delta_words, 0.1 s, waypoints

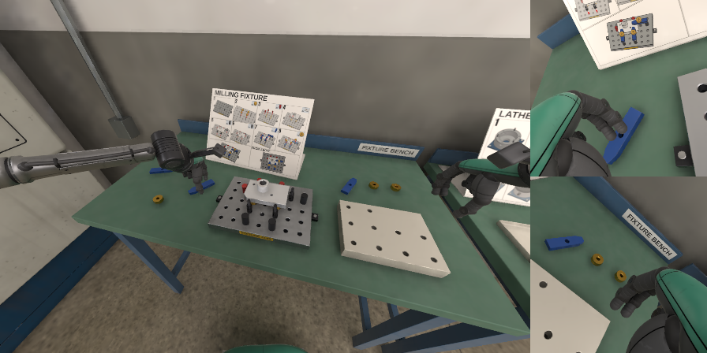R 411 297 261, 0 100 0, 15 0 99, 48, tips 15 15 124, 24 78 126, 6 78 125, -10 40 66, -21 39 60. L -205 396 419, 1 100 -1, 18 -1 -98, 48, tips 15 -15 124, 24 -78 126, 6 -78 125, -10 -40 66, -21 -39 60. Base. Head -2 35. Camera 472, 0 66 75, 100 0 0

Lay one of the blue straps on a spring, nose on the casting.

R down 1 ccw 1 close 1t500500500i500501499m500500500r500500500l500500500 L left 23 down 8 away 37 ccw 21 tipleft 1 close 1t500500500i500500500m500500500r500500500l501500499 B500500500 E503500
